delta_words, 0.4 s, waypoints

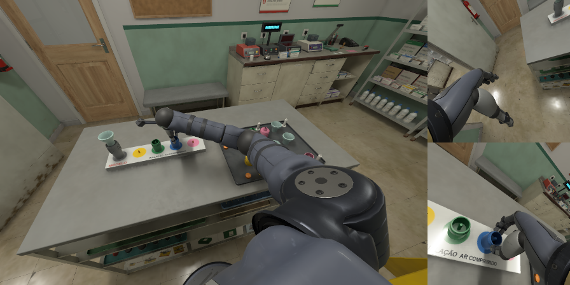R -195 508 546, 0 100 2, -10 -2 100, 31, tips 14 21 125, 25 68 126, 7 68 126, -10 43 56, -22 41 51. L -578 295 -183, 0 100 0, 65 0 -76, 96, tips 15 12 123, 21 -106 124, 4 -106 125, -13 -107 122, -28 -104 102. Base. Head -41 45. Camera 591, 0 70 71, 100 0 0

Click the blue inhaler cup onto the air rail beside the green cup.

R right 24 up 11 near 4 ccw 1 open 13t500492500i500510500m500510500r500499502l500499501 L near 1 B500500500
